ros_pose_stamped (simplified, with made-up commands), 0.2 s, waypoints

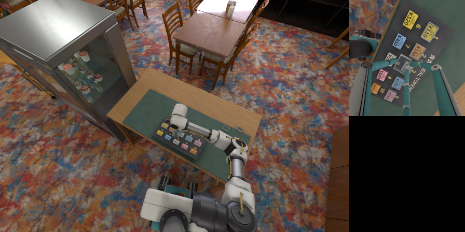R 478 87 88, -2 2 -100, 95 -30 -2, 32, tips 0 -38 201, 13 6 200, -13 7 200. Base. Camera 49 10 1127, 47 11 -88, 23 -97 0
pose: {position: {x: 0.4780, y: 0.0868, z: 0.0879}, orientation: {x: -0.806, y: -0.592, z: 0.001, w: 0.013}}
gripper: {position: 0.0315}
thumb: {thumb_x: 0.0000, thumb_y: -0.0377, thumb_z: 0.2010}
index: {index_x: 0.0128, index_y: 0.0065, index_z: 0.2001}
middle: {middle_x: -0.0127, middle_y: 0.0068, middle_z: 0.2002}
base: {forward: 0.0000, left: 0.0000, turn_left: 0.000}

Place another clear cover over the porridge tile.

pose: {position: {x: 0.4749, y: 0.1589, z: 0.0873}, orientation: {x: -0.802, y: -0.597, z: 0.000, w: 0.000}}
gripper: {position: 0.0172}
thumb: {thumb_x: 0.0000, thumb_y: -0.0256, thumb_z: 0.1991}
index: {index_x: 0.0058, index_y: -0.0015, index_z: 0.1970}
middle: {middle_x: -0.0056, middle_y: -0.0032, middle_z: 0.1969}
base: {forward: 0.0000, left: -0.0007, turn_left: 0.000}
